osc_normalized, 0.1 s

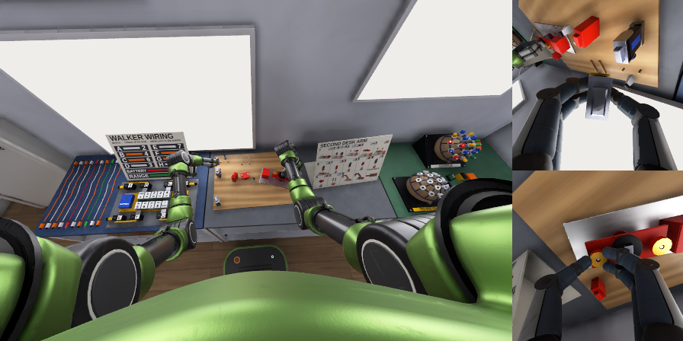R 551 -245 810, 2 1 -100, 42 91 1, 15, tips 0 -17 145, 12 15 146, -12 14 146. L 633 192 878, 25 -73 -64, 51 66 -56, 13, tips 0 15 145, 12 -15 146, -12 -15 146. Base. Camera 100 -5 1703, 49 -4 -87, -8 -100 0

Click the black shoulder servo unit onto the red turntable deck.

[0.000, 0.000, 0.000, -0.001, 0.005, -0.156, 0.99, 0.000, 0.000, 0.000, 0.000, 0.000, 0.000, 0.000, 0.000, 0.000, 0.000, 0.000, 0.000, 0.000, 0.000, 0.000, 0.99, 0.000, 0.000, 0.000, 0.000, 0.000, 0.000, 0.000, 0.000, 0.000, 0.000, 0.000, 0.000]
